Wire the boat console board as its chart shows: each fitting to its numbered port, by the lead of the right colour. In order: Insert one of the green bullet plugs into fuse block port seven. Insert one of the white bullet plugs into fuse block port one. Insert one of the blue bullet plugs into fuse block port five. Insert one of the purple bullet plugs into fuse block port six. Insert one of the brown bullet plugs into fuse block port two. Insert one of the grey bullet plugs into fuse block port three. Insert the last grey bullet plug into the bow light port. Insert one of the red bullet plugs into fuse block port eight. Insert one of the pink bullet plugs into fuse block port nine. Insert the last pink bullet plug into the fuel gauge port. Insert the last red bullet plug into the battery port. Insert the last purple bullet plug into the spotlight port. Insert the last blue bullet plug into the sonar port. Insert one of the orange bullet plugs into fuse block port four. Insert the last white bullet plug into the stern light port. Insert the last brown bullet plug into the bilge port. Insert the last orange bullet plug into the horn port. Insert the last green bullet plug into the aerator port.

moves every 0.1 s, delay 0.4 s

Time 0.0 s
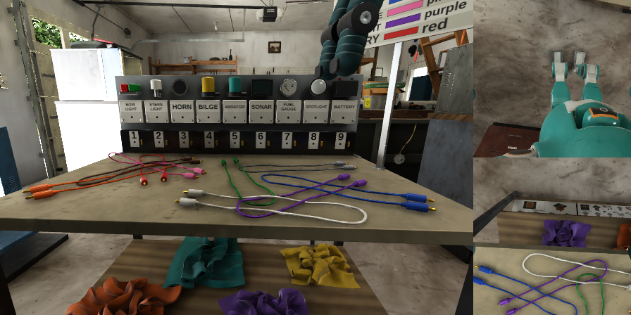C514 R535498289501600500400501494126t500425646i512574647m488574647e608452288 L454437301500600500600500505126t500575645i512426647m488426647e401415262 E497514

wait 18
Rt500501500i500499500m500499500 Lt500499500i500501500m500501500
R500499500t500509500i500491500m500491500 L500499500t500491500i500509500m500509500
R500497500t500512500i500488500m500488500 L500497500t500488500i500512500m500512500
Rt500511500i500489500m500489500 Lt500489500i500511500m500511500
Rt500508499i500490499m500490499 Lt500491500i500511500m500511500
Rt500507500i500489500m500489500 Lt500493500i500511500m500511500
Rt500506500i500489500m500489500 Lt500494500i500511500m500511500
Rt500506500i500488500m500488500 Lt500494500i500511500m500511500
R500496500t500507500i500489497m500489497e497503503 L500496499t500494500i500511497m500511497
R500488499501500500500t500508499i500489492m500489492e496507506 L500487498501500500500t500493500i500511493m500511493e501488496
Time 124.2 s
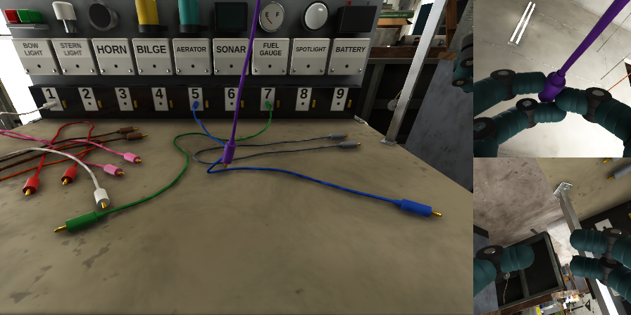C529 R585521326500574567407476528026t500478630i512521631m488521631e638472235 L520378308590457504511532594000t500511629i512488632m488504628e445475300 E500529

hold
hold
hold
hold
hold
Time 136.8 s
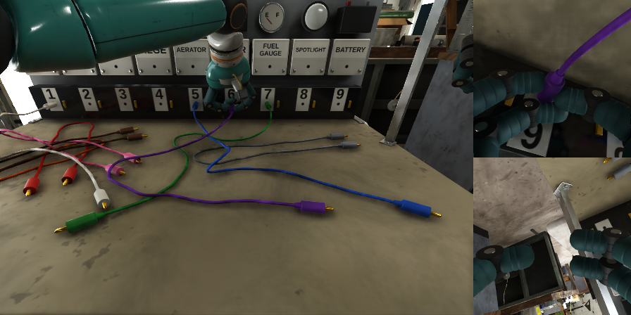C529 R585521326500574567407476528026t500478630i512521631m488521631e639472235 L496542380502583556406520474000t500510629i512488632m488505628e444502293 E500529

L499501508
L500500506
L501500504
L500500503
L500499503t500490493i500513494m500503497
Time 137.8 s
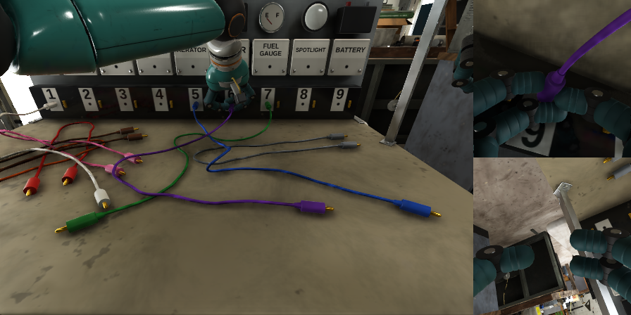C529 R585521326500574567407476528026t500478630i512521631m488521631e639472235 L496543384503579561405522476000t500510630i512488632m488504628e445502293 E500529

hold
hold
hold
hold
hold
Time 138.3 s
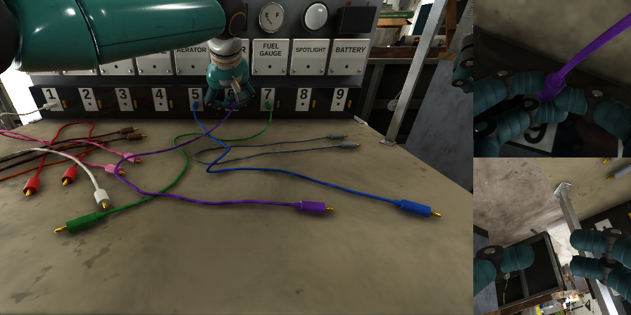C529 R585521326500574567407476528026t500478630i512521631m488521631e639472235 L496542385503579561405522476000t500510629i512488632m488505628e445501293 E500529

L500498505
L500498506t500487491i500515492m500506495
L499498504t500495497i500505498m500502498
L499498502t500501500i500499500m500499500
L499499501t500502500i500498500m500497500
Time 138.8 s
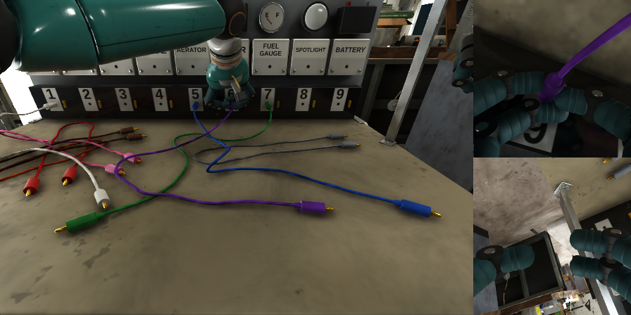C529 R585521326500574567407476528026t500478630i512521631m488521631e639472235 L496542385503579561405522476000t500510629i512488632m488506628e445501293 E500529

L499499500500499499500t500503500i500497500m500496500
L500500497503496497500t500505500i500496500m500495500
L500501494507493494500i500495499m500482502
L500502492509491493500t500502500i500498499m500482502
L500502491509491492500t500494500i500507499m500496502
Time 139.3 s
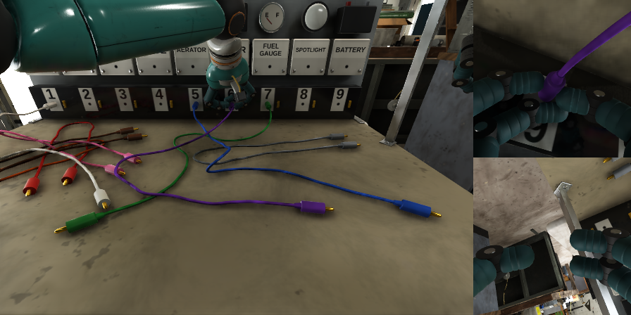C529 R585521326500574567407476528026t500478630i512521631m488521631e639472235 L496542385503579562405522476000t500512629i512486632m488505628e445501293 E500529

L501502491509491492500t500493500i500506499
L500502492508492493500i500506499m500504501
L500502495505495496500t500495500i500506499m500504500
L500501499t500498499i500503499m500502499
Lt500494496i500506497m500506497
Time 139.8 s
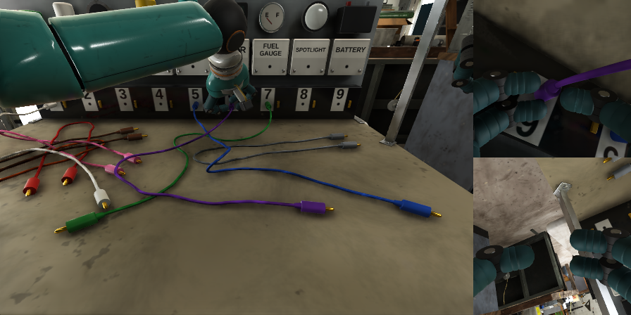C529 R585521326500574567407475528026t500478630i512521631m488521631e639472235 L495542382502569572413537467008t500513629i512485631m488490630e440509290 E500529

Lt500493495i500506497m500507497
L500500503
L500499505m500504498
L500498508t500493496i500507497m500504498
L500497510t500491495i500508496m500505497
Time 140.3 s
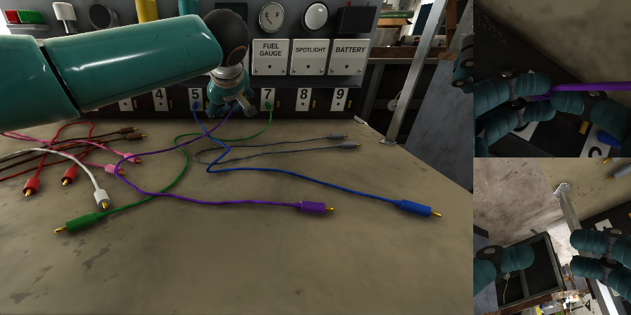C529 R585521326500574567407476528026t500478630i512521631m488521631e639472235 L495542380501565576417543464000t500507628i512491630m488497629e439513287 E500529

L501497512t500490495i500508496m500506497
L501498513501500500500i500509496m500505497
L501499510t500490495i500508496
L501498510t500492497i500506498m500502498
Lt500494499i500504499m500501500
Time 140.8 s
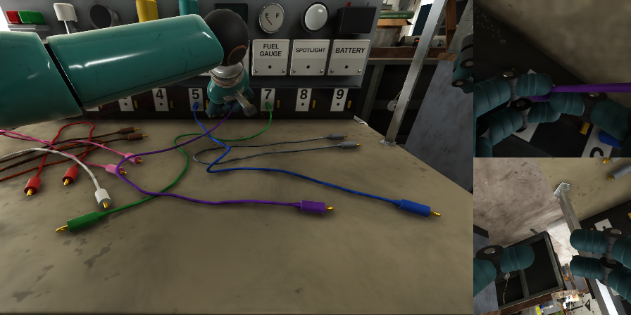C529 R585521326500574567407476528026t500478630i512521631m488521631e639472236 L495542382501565576417543464000t500507627i512492629m488500628e440513288 E500529

Lt500496500i500502500m500499501
Lt500498501i500501501m500498501
hold
Lm500498501
L500500505500500500500t500501502i500497501m500494501
L499500500t500507503i500491502m500487502
Lt500512503i500488501m500487501
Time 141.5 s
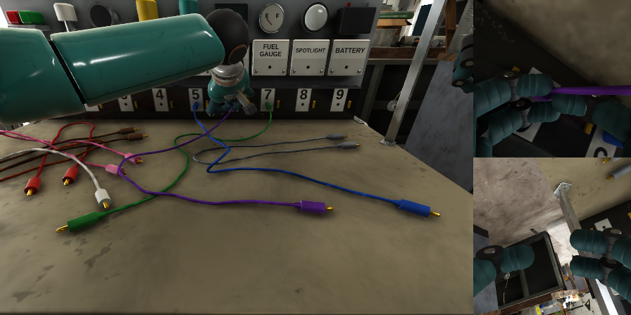C528 R585521326500574567407476527026t500478630i512521631m488521631e639472236 L495542383501565576417543464000t500508627i512492629m488499629e441512288 E500529

L499500499t500512502i500488501m500485501
L500493494i500489502m500487502
L500485488t500503500i500496501m500492501
L497477481499502500500i500499500m500497500
L492475475499505501500i500501500
L485481472498510502500m500501500
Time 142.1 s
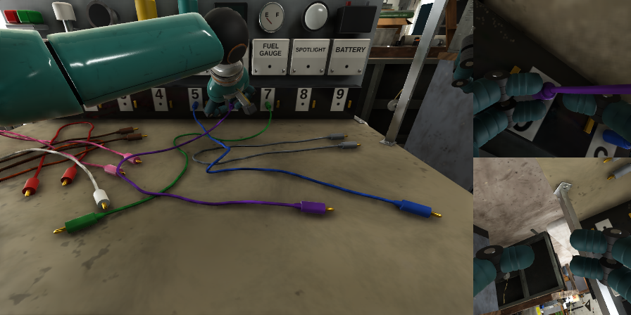C529 R585521326500574567407476528026t500478630i512521631m488521631e638472235 L495542382501565576417543464013t500517629i512485630m488488629e440512287 E500529

L478490471498515503500e455502491
L475498471498517504500
L474503472498518504500
L472504477498518504500
L468504482499518504500
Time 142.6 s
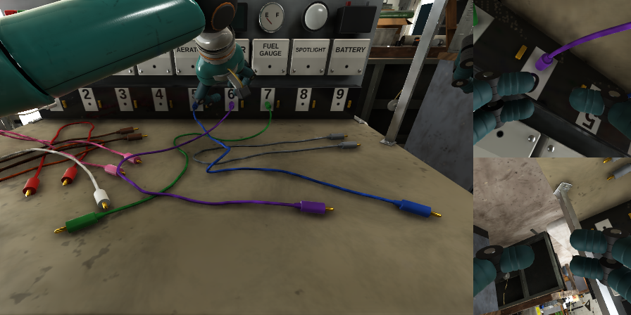C529 R585521326500574567407475527026t500478630i512521631m488521631e638472235 L492531371506566575414541470026t500522629i512479631m488479631e430513286 E500529

L464503488499517504500
L462502493499517504500
L462501498499518504500
L461501500500518504500
L462499502500517504500
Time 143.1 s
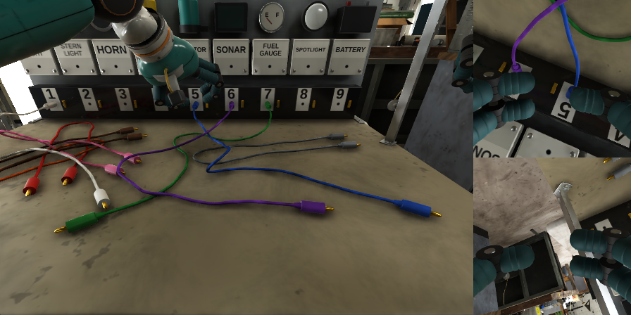C529 R585521326500574567407475527026t500478630i512521631m488521631e638472235 L477532357524569569406534499025t500522630i512479631m488479631e404513277 E500529

L462498503500517504500
L463497507501517504500
L463497510501517504500
L465498515502518504500
L468502518502517503500
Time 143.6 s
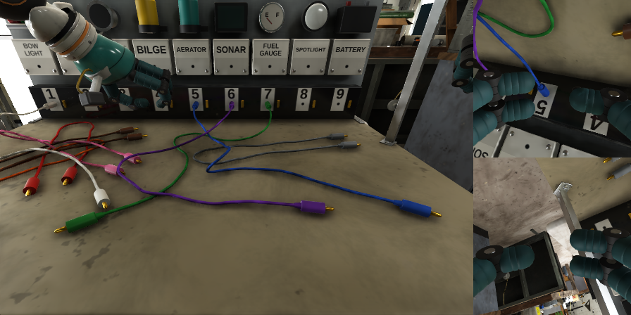C529 R585521326500574567407475527026t500478630i512521631m488521631e639472235 L457532356539572558408527530025t500522630i512479631m488479631e384502268 E500529

L474514516502515503500
L481524512502512503500
L490527507501507502500
L496523502
L499514500
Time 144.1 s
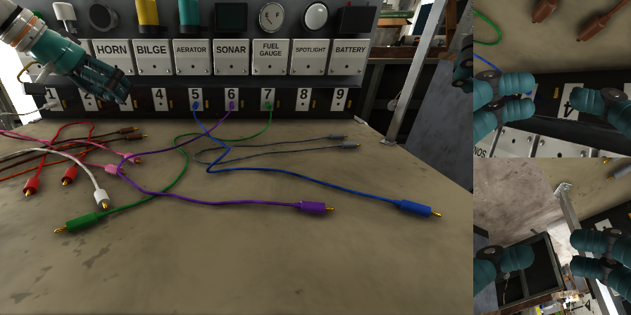C529 R585521326500574567407476528026t500478630i512521631m488521631e639472235 L439532362551573545421520558025t500522630i512479631m488479631e380495267 E500529

hold
hold
L500500500
L500501500
L502506501500502501500
